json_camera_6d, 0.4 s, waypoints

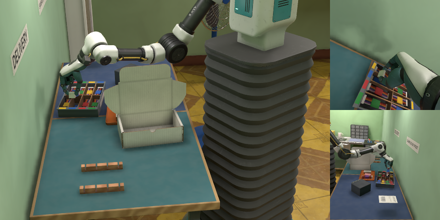R -364 -70 1854, -2 89 46, -100 -4 3, 10, tips 16 28 124, 15 60 126, 6 45 63, -10 43 56, -22 41 51. Base. Camera 881, -1 -89 -46
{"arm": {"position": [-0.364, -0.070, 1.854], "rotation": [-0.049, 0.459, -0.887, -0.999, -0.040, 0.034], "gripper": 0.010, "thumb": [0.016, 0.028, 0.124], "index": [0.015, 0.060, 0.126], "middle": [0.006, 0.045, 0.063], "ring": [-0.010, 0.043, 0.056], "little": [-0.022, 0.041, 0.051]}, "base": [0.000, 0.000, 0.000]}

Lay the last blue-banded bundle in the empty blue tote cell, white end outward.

{"arm": {"position": [-0.362, -0.041, 1.871], "rotation": [-0.053, 0.460, -0.887, -0.998, -0.038, 0.040], "gripper": 0.000, "thumb": [0.017, 0.048, 0.117], "index": [0.019, 0.039, 0.117], "middle": [0.006, 0.044, 0.063], "ring": [-0.010, 0.044, 0.056], "little": [-0.021, 0.041, 0.052]}, "base": [0.000, -0.001, 0.000]}
